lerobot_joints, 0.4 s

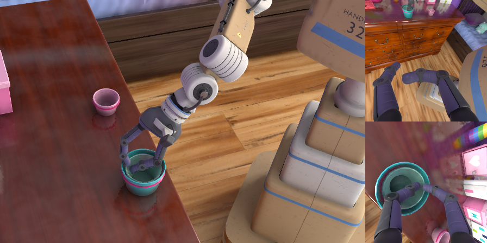R joints 105 14 -132 36 -59 3 -171, 665 -430 64, 49 -41 -77, 18 -81 55, 4, tips 0 -20 146, 0 0 140. L joints 90 48 -40 133 -73 19 -140, 323 94 231, 19 -77 -60, -89 -39 22, 20, tips 0 -29 103, 0 -65 147. Torso joints 483. Camera 1360 -111 1023, -66 -20 -73, -39 92 10
{"right_j1.pos": 105.1, "right_j2.pos": 13.6, "right_j3.pos": -132.4, "right_j4.pos": 35.9, "right_j5.pos": -58.9, "right_j6.pos": 2.7, "right_j7.pos": -171.0, "right_grip.pos": 3, "right_thumb_x.pos": 0.0, "right_thumb_y.pos": -20.3, "right_thumb_z.pos": 146.1, "right_index_x.pos": 0.0, "right_index_y.pos": -0.2, "right_index_z.pos": 140.4, "left_j1.pos": 89.8, "left_j2.pos": 47.7, "left_j3.pos": -40.1, "left_j4.pos": 133.4, "left_j5.pos": -72.6, "left_j6.pos": 19.4, "left_j7.pos": -140.3, "left_grip.pos": 16, "left_thumb_x.pos": 0.0, "left_thumb_y.pos": -28.7, "left_thumb_z.pos": 103.4, "left_index_x.pos": 0.0, "left_index_y.pos": -65.1, "left_index_z.pos": 146.8, "t1.pos": 483.5}

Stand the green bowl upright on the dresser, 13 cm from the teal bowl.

{"right_j1.pos": 105.2, "right_j2.pos": 13.5, "right_j3.pos": -132.4, "right_j4.pos": 35.9, "right_j5.pos": -59.1, "right_j6.pos": 2.7, "right_j7.pos": -170.9, "right_grip.pos": 2, "right_thumb_x.pos": 0.0, "right_thumb_y.pos": -20.5, "right_thumb_z.pos": 146.2, "right_index_x.pos": 0.0, "right_index_y.pos": -1.7, "right_index_z.pos": 140.6, "left_j1.pos": 89.8, "left_j2.pos": 47.7, "left_j3.pos": -40.1, "left_j4.pos": 133.4, "left_j5.pos": -72.6, "left_j6.pos": 19.4, "left_j7.pos": -140.3, "left_grip.pos": 16, "left_thumb_x.pos": 0.0, "left_thumb_y.pos": -28.7, "left_thumb_z.pos": 104.4, "left_index_x.pos": 0.0, "left_index_y.pos": -65.3, "left_index_z.pos": 146.8, "t1.pos": 483.5}
